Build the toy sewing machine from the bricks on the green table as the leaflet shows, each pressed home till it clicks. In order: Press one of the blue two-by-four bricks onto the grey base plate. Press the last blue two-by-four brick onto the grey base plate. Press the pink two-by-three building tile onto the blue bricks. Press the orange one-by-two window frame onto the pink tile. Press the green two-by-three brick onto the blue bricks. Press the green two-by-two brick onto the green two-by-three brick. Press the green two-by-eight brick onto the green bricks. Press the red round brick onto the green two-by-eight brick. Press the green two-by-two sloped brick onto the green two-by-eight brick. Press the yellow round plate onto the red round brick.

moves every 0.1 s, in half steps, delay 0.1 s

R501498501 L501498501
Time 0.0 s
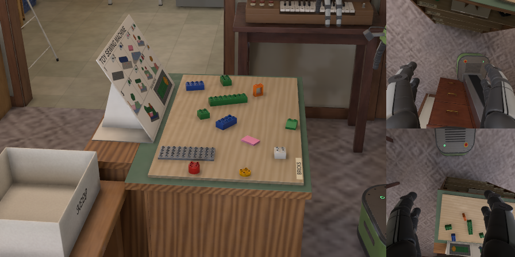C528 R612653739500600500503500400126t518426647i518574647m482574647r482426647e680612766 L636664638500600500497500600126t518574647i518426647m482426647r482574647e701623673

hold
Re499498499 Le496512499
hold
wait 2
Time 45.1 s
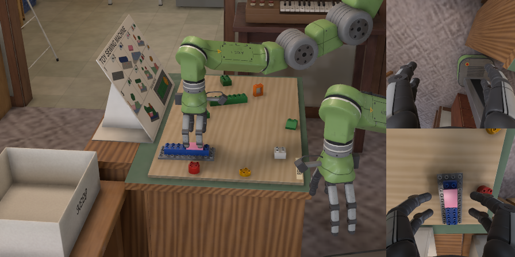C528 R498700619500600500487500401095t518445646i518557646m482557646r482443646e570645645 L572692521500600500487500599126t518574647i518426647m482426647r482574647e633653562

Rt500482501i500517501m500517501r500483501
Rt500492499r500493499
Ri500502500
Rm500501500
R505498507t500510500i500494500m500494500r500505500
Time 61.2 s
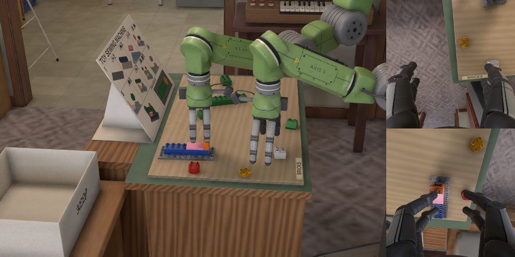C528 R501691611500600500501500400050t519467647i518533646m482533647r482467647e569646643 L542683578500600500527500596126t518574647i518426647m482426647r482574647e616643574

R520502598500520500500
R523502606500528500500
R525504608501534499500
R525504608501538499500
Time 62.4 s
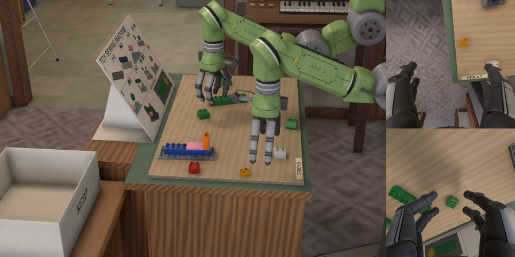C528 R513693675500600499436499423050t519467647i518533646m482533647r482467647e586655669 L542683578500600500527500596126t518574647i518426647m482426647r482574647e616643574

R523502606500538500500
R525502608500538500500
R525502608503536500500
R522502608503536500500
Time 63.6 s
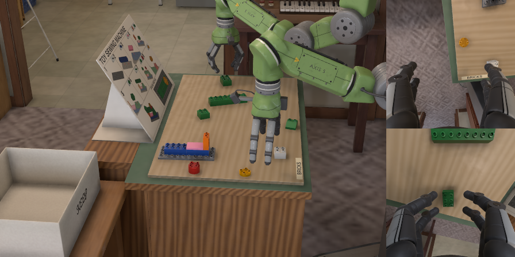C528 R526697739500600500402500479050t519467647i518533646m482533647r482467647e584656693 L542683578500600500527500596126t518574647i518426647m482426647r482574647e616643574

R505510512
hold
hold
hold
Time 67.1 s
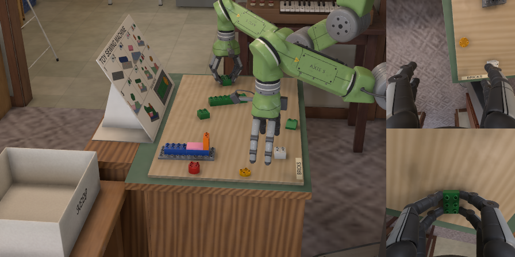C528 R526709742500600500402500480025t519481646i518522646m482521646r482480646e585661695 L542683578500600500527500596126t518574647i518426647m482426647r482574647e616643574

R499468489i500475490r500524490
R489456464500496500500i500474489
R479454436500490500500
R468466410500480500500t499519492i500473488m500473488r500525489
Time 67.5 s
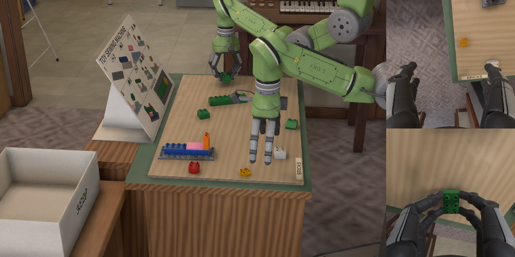C528 R524703737500600500402500478025t519481646i518522646m482521646r482480646e585659692 L542683578500600500527500596126t518574647i518426647m482426647r482574647e616643574

R464482396500472500500
R461490390500466500500
R462494389500462500500
R462496392500462500500
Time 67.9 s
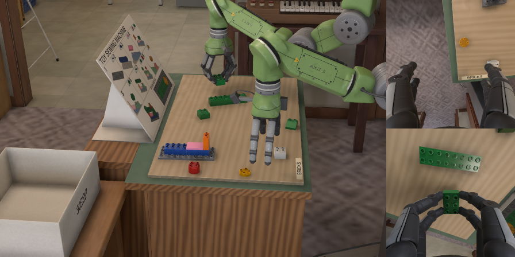C528 R517699717500600501409500459025t518481646i518522646m482521646r482480646e583659683 L542683578500600500527500596126t518574647i518426647m482426647r482574647e616643574

R461494390499462499500
R461494390497462500500
R462494389499462501500
R462494389499464501500
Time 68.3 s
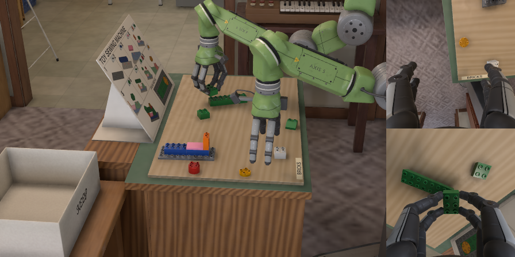C528 R509699694500600500423501436025t518481646i518522646m482521646r482480646e580658676 L542683578500600500527500596126t518574647i518426647m482426647r482574647e616643574

R462492392499464501500
R462494392499462501500
R462494389500462500500
R461494390500462500500
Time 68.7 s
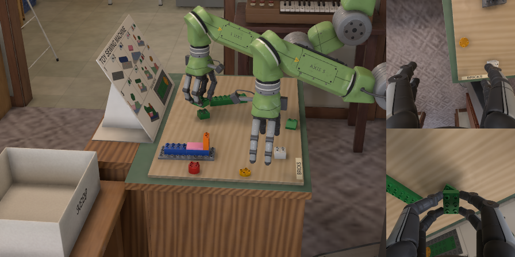C528 R501698672500600501443501418025t518481646i518522646m482521646r482480646e574656668 L542683578500600500527500596126t518574647i518426647m482426647r482574647e616643574

R461494390497462500500
R462494392499462501500
R462492392499464501500
R462494392499464501500
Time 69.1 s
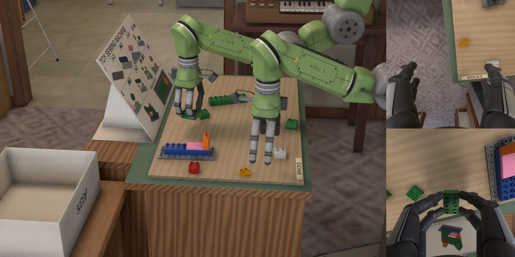C528 R492697649501600501467501406025t518481646i518522646m482521646r482480646e565651658 L542683578500600500527500596126t518574647i518426647m482426647r482574647e616643574

R462494392499466501500
R464498399499474501500
R468502410499484501500
R476510436
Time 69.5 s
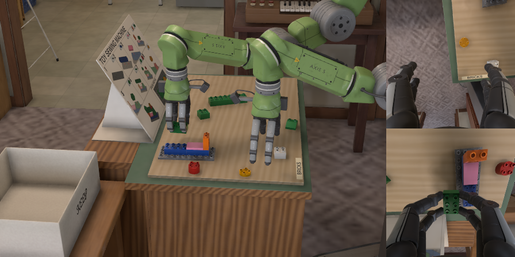C528 R485697630501600501486501401025t518481646i518522646m482521646r482480646e558646650 L542683578500600500527500596126t518574647i518426647m482426647r482574647e616643574

R488514462
R496512486497500503500
hold
hold
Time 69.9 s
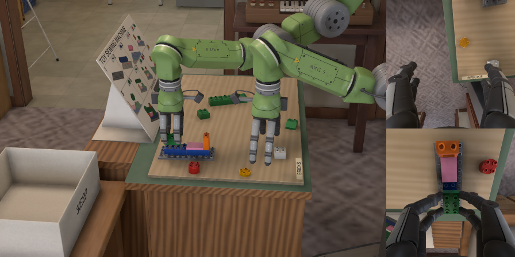C528 R482699620501600500490501401025t518481646i518522646m482521646r482480646e555641645 L542683578500600500527500596126t518574647i518426647m482426647r482574647e616643574

hold
hold
hold
hold
hold
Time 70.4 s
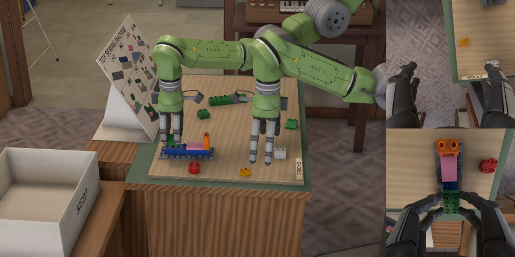C528 R482699620500600500490500401025t518481646i518522646m482521646r482480646e555642646 L542683578500600500527500596126t518574647i518426647m482426647r482574647e616643574

R504498504
hold
R503498503
hold
hold
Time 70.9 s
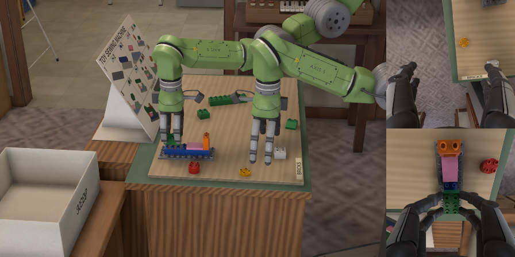C528 R482699620500600500490500401025t518481646i518522646m482521646r482480646e555642646 L542683578500600500527500596126t518574647i518426647m482426647r482574647e616643574

R501502501500498500500
R501506501500496500500
R501508501500496500500
R501508501
R501506501
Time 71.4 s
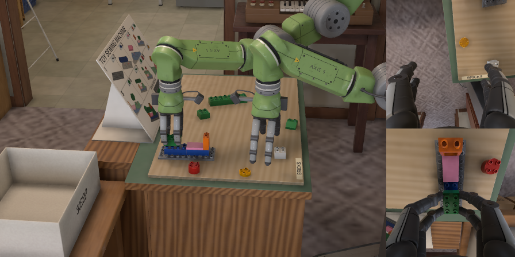C528 R482701621500600500492500400025t518481646i518522646m482521646r482480646e555642646 L542683578500600500527500596126t518574647i518426647m482426647r482574647e616643574

R503504500
R501502499
hold
Rt501519492i499473488m499472488r499525489
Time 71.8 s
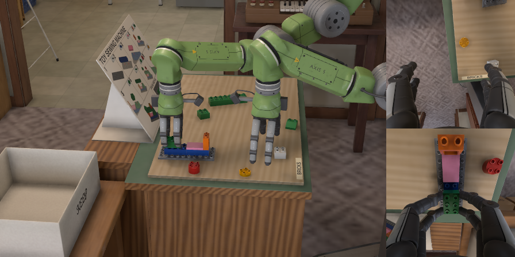C528 R481702620500600500492500400025t518481646i518522646m482521646r482480646e555642646 L542683578500600500527500596126t518574647i518426647m482426647r482574647e616643574

R504500498
R506500500
R507500501
R506500505
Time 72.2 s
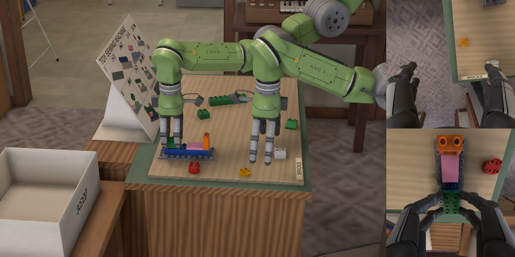C528 R482702620500600500492500400025t519481646i518522646m482521646r482480646e555642646 L542683578500600500527500596126t518574647i518426647m482426647r482574647e616643574

hold
R502500504
R499502504
R497502503
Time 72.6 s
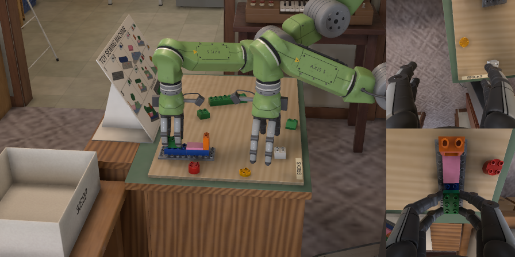C528 R482702621500600500492500400025t519481646i518522646m482521646r482480646e555643646 L542683578500600500527500596126t518574647i518426647m482426647r482574647e616643574

R497502500
R500502500
R503506500
R503512500i499472488m499472487r499526489
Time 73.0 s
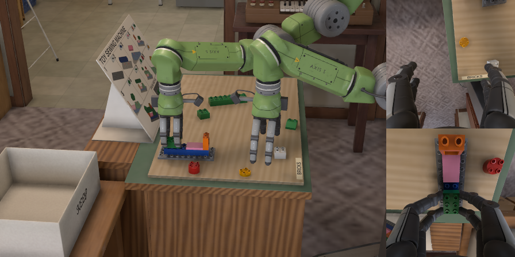C528 R482702621500600500492500400025t519481646i518522646m482521646r482480646e555642646 L542683578500600500527500596126t518574647i518426647m482426647r482574647e616643574

R503518500
R504524501
R504528501t499520491i499471487m499472487r499527488
R504526501
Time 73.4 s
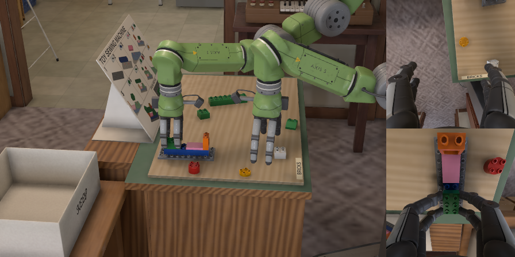C528 R482703621499600500492500400025t519481646i518522646m482521646r482479646e555643646 L542683578500600500527500596126t518574647i518426647m482426647r482574647e616643574

R504524501t499523490i500470487m500470486r500530486
Rt500525488i500467484m500466483r500534483
Rt500527487i500464482m500464481r500536481
R504522501t500521491i500472488m500472487r500529487
R504510501t500507498i500490497m500490497r500510497
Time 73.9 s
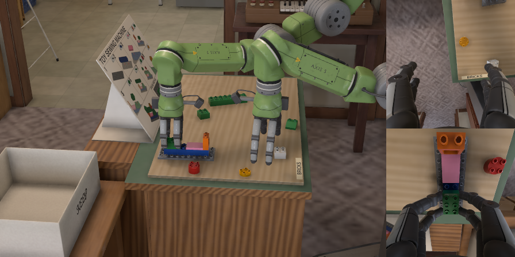C528 R482704621499600500492500400025t519481646i518521645m482520645r482479645e554642646 L543683578500600500527500596126t518574647i518426647m482426647r482574647e616643574

R504500501t500499500i500500501m500500501r500500501
R503498500t500498500i500501500m500501500r500499500
Rt500498500i500501500m500501500r500498500
Rt500498500i500502500m500502500r500498500
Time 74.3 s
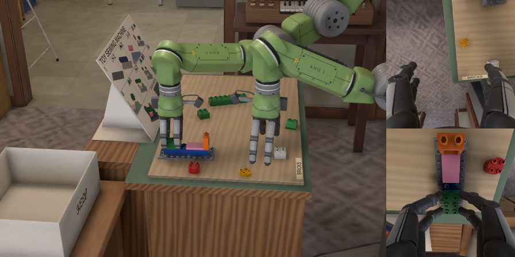C528 R481703620500600500492500400029t519478646i518523646m482522646r482477646e555643646 L542683578500600500527500596126t518574647i518426647m482426647r482574647e616643574

Rt500494500i500505500m500506500r500495500
R504496501t499490500i500510500m500510500r500490500
R503486503i500508500r500492500
R503472505
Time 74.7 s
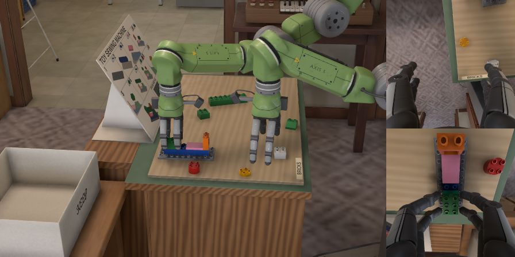C528 R482703620500600500492500400040t519472646i518528646m482527646r482472646e555643646 L542683578500600500527500596126t518574647i518426647m482426647r482574647e616643574

R507456519500498500500
R515446537500494500500
R525458565500486500500i500500501
R533478586501480499500
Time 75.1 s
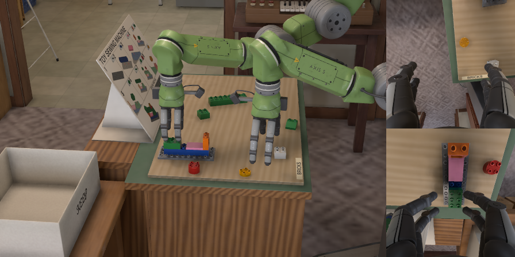C528 R483694626500600500495500400050t518467646i518533646m482533646r482467646e558644650 L542683578500600500527500596126t518574647i518426647m482426647r482574647e616643574

R537494597501476499500
R537502600501476499500
R537506600501474499500
R537506600501474499500
